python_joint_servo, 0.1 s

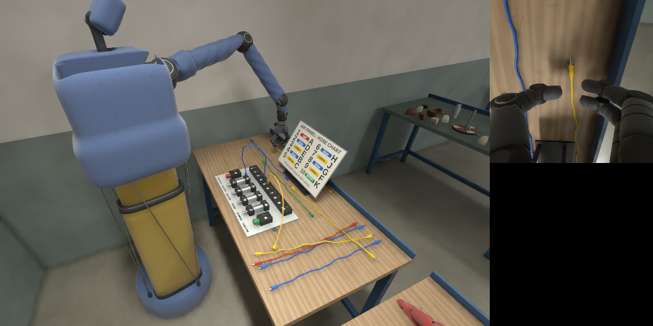R joints -48 108 -73 90 32 12 -157, -5 -972 912, 0 0 -100, -17 -99 0, 29, tips 0 -26 159, 15 25 160, -15 25 160. Torso joints 923. Base. Camera -1199 85 1847, 70 -43 -57, -54 -84 -2
arm.servo_j([-0.832, 1.891, -1.277, 1.563, 0.560, 0.214, -2.732])
arm.gripper.move(0.029)
arm.move_thumb(0.000, -0.026, 0.159)
arm.move_index(0.015, 0.025, 0.160)
arm.move_middle(-0.015, 0.025, 0.160)
torso.move(0.923)
base.move(0.000, 0.000, 0.000)

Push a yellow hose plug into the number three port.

arm.servo_j([-0.841, 1.857, -1.199, 1.532, 0.480, 0.217, -2.770])
arm.move_thumb(0.000, -0.027, 0.158)
